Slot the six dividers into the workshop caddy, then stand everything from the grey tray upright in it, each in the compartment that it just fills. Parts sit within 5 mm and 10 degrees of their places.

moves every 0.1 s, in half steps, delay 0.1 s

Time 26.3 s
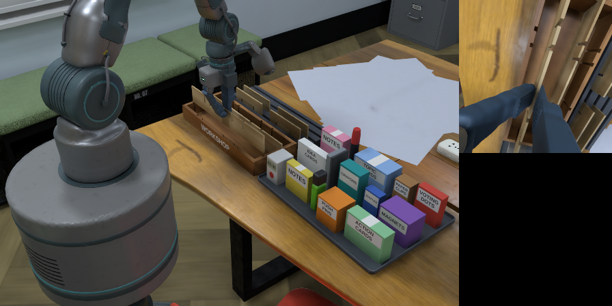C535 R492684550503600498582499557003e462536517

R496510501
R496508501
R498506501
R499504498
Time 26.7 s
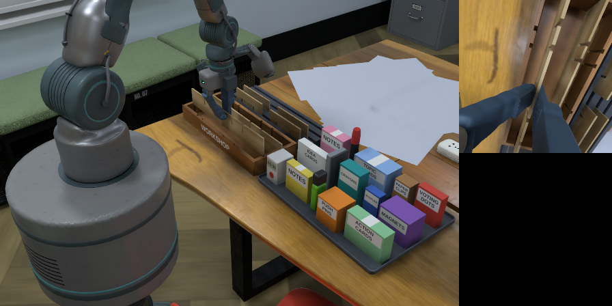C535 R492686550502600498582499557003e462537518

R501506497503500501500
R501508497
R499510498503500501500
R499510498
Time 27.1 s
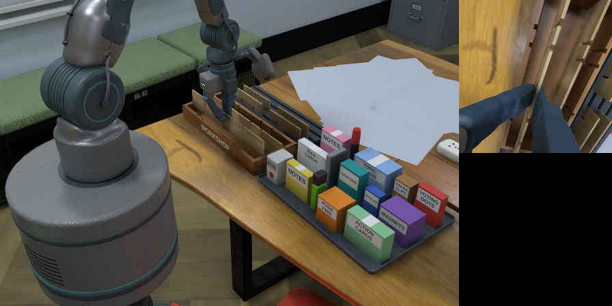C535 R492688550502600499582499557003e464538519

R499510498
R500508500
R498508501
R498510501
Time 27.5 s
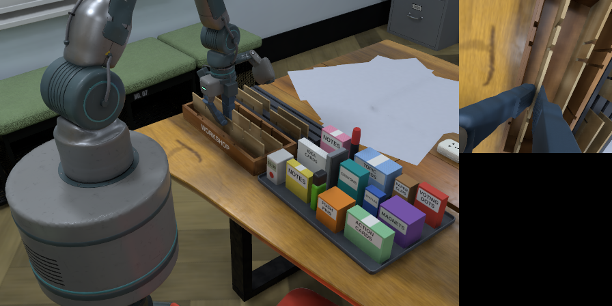C535 R492691550501600499582499557003e465539520

R499510498
R499510498
R499508498
R500510500
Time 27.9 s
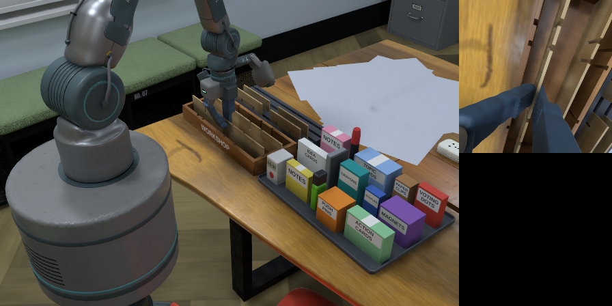C535 R492693550502600499582499557003e467541522

R500510500
R500510500
R500508500
R500506500
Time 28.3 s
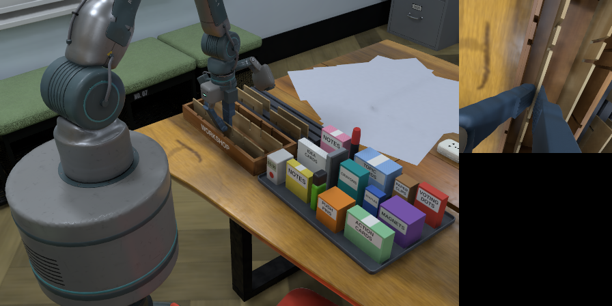C535 R492696550501600499582499557003e468542523

R499498498
hold
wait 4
R500498500500500500510
R498498501500500500504
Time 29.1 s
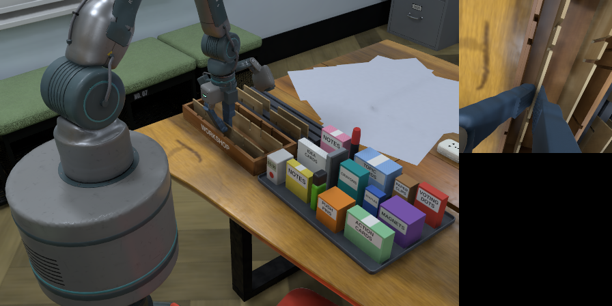C535 R492696550501600499582499557003e468543523

hold
hold
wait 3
R499486498
R500472500
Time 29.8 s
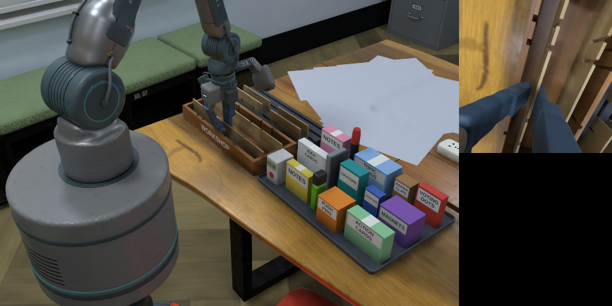C535 R492696550501600499582499557009e468542523

R501456502
R502450506
R508446516
R514450533
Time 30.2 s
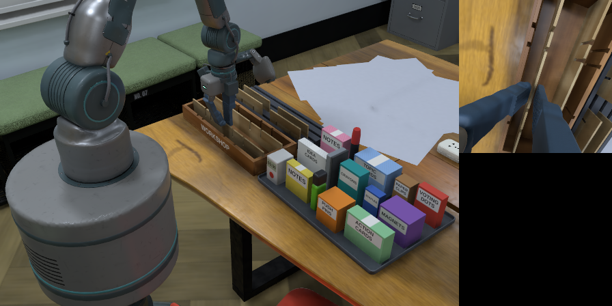C535 R493689551502600499582499557010e464538519

R526462557
R535480577
R541498592
R542512597
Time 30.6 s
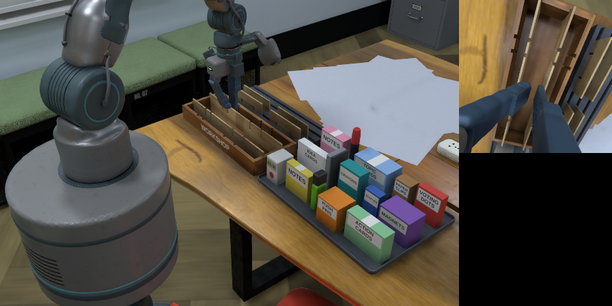C535 R498681561501600499582499557010e463538520

R545518599
R544518595
R535514575502502499500
R522508550
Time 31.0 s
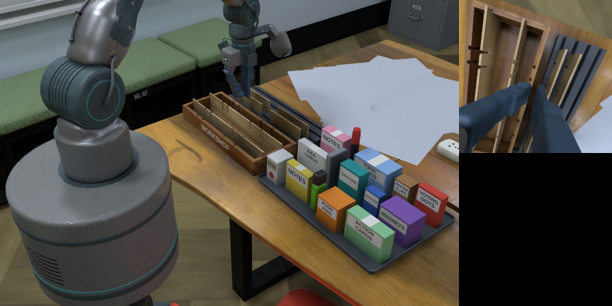C535 R508685583501600498582500557010e469551533

R510502522
R503498508
hold
hold
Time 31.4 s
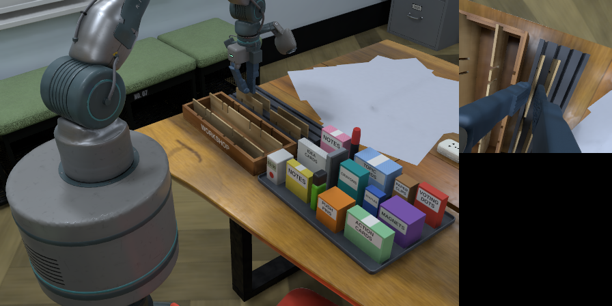C535 R510686588501600499583500556010e470552535

R499510498501500502500
R499522498
R499534498
R499534498
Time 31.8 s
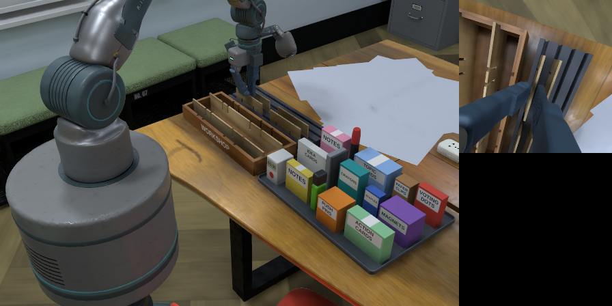C535 R510689588500600499583500556010e471554536

R497530497
R495520498
R495510498
hold
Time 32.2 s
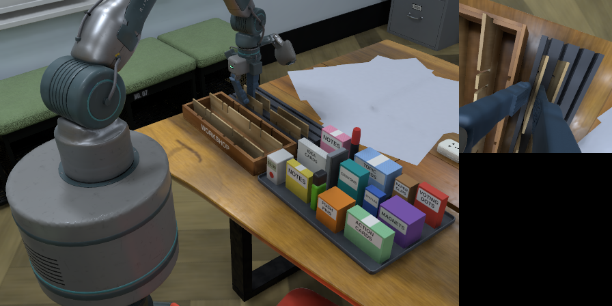C535 R510695588500600499583500556010e472557538

hold
R499498498500500500490
hold
hold
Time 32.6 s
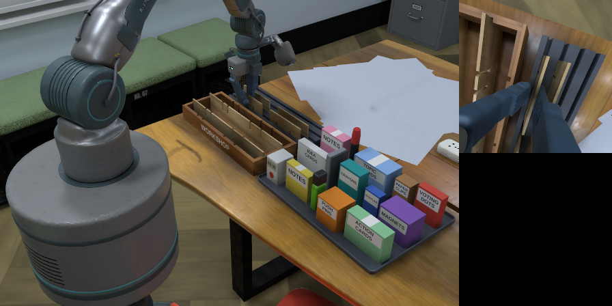C535 R510696588500600499583500556009e472558538

hold
hold
hold
R499482498
R497466499500498500500
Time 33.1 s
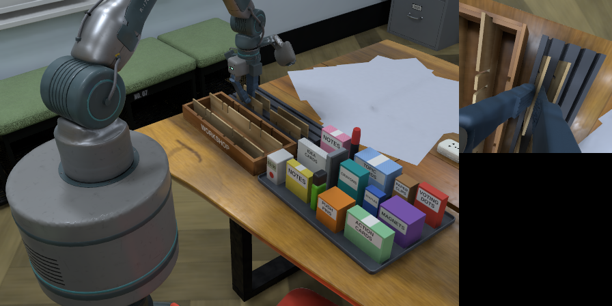C535 R510696588500600499583500556003e473558538

R494446496500492500500
R490436495500486500500
R485434493500476500500
R480444490500468500500
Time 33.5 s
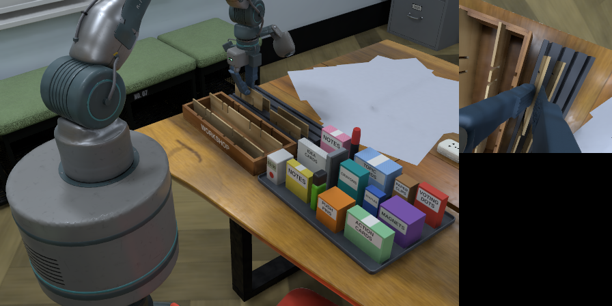C535 R508685587501600500579500562003e468550533

R477460489500464500500
R477474489501462497500
R477486489501462497500
R476492487500462500500
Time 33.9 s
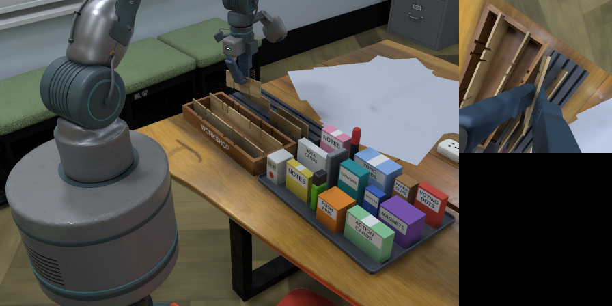C535 R505678586501600500563499578003e465546530

R476496487500462500500
R477496489500462500500
R477496489500462500500
R477498489500462500500
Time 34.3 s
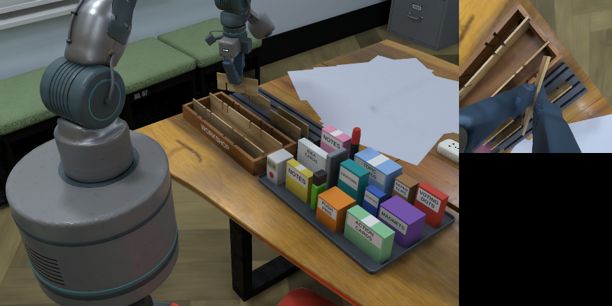C535 R500677583502600501539499592003e462543528

R476498487499462498500
R476498487501462497500
R477496489501462497500
R477498489500462500500
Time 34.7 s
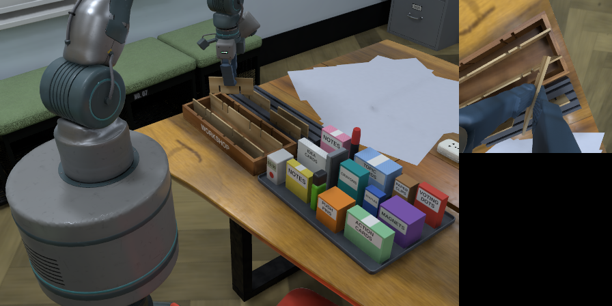C535 R496677581502600501513498599003e460541527

R477498489500462500500
R479498488499462498500
R476496487499462498500
R476498487499462498500
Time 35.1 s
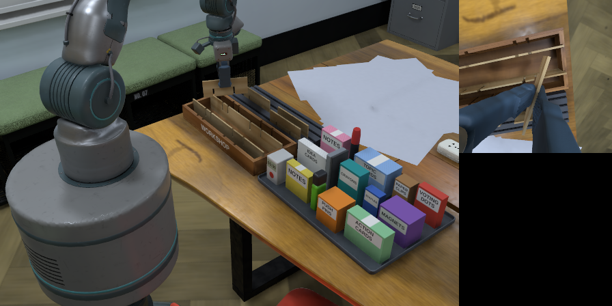C535 R491677579503600502486498599003e457539526

R476500487499462498500
R477502489499462498500
R480504490500466500500
R482508491500470500500
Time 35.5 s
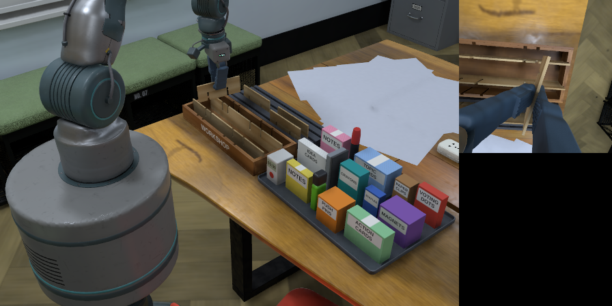C535 R487678577504600502459499591003e455537525

R487514492500478500500
R489516493499486498500
R494510496
R497502499500498500500
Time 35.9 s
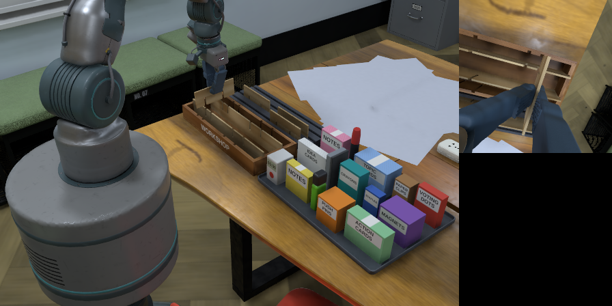C535 R484680576504600503445500583003e454538526

hold
hold
R501498497502500499500
R501500497
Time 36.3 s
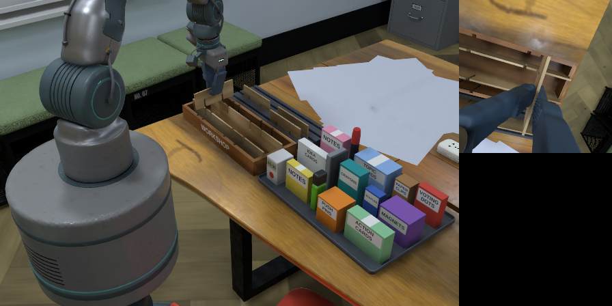C535 R484681576503600503444500583003e454538526

R503504497
R501508497
R500510500
R499510498
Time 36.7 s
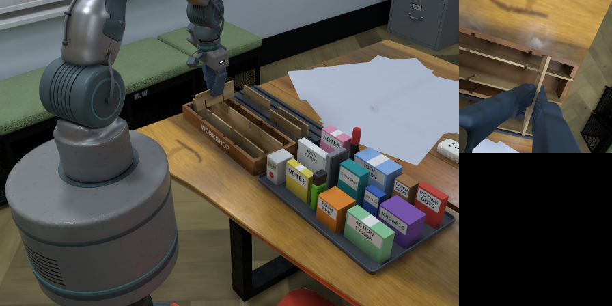C535 R484682575504600504444499583003e455539526

R499510498
R502510499
R500506500
R500504500
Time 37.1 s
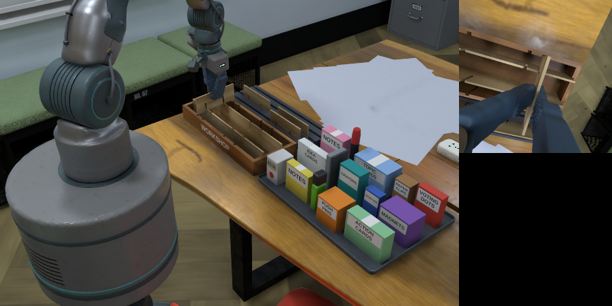C535 R484685576504600503444499583003e456540528

R497504499
R497508497
R497506497
R499506498498500501500
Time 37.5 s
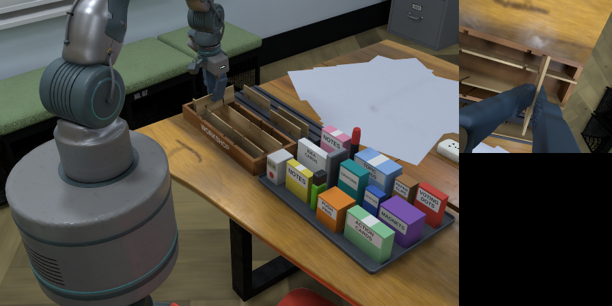C535 R484687576504600504444499583003e457541529

R502506499496500506500
R502508499494500508500
R502508499
R499508498499500503500
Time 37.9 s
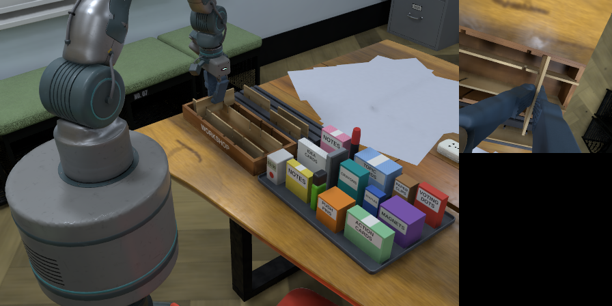C535 R484688576500600501444500583003e458543531

R499510498
R499510498
R500510500
R499508498
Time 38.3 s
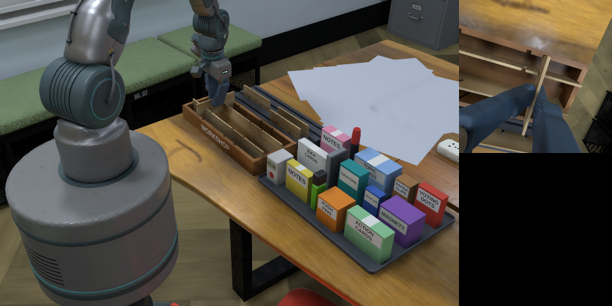C535 R484691576499600500444499583003e460545533

R499508498
R499510498
R499510498
R499510498
